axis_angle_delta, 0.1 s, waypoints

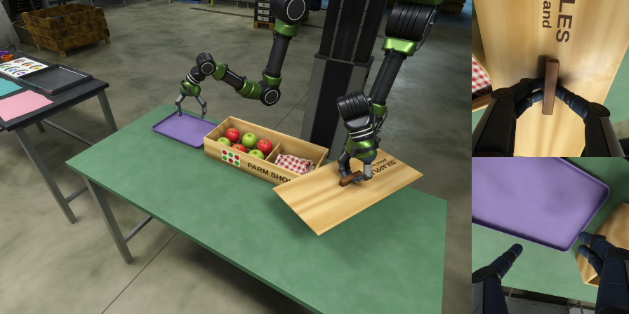R 438 -491 120, 17 7 -98, -48 88 -2, 88, tips 0 -53 145, 12 52 147, -12 52 147. L 518 236 159, 0 0 -100, 46 89 0, 12, tips 0 14 143, 12 -15 145, -12 -15 145. Base. Camera 1253 265 772, -65 -41 -64, -54 84 0

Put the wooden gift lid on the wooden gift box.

right position: 0.0 0.0 0.1; rotation: -0.76 -0.19 0.62 0.4; gripper: 8.9; thumb: 0.0 0.0 0.0; index: 0.0 -0.1 0.0; middle: 0.0 -0.1 0.0
left position: -0.9 -3.4 0.1; rotation: 0.01 0.01 -1.00 7.5; gripper: 0.0; thumb: 0.0 -1.6 -0.8; index: 0.0 1.5 -0.7; middle: 0.0 1.5 -0.6
base: 0.0 0.0 0.0
